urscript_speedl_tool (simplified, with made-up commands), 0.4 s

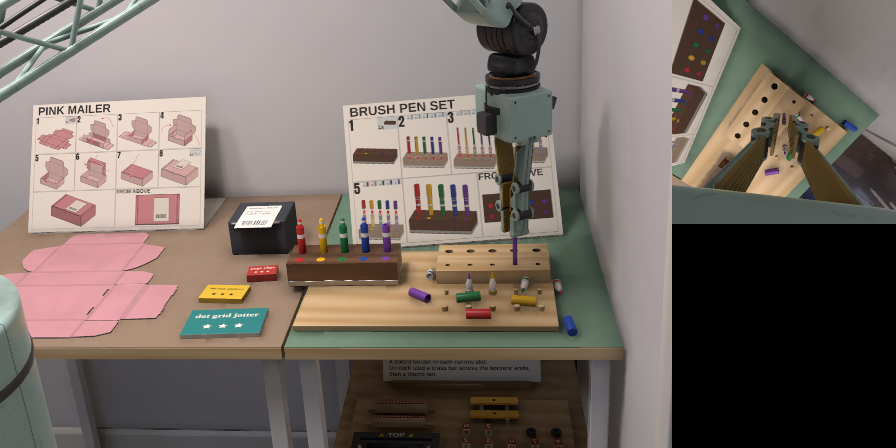R 261 617 1463, 0 100 0, 36 0 -93, 18. Base. Camera 1519, -3 38 93, 100 9 0

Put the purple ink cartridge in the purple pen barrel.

speedl(in_tool([0.000, -0.001, 0.002, 0.00, 0.00, 0.00]), a=5)
rq_move(255)
set_base([0.000, 0.000, 0.000])
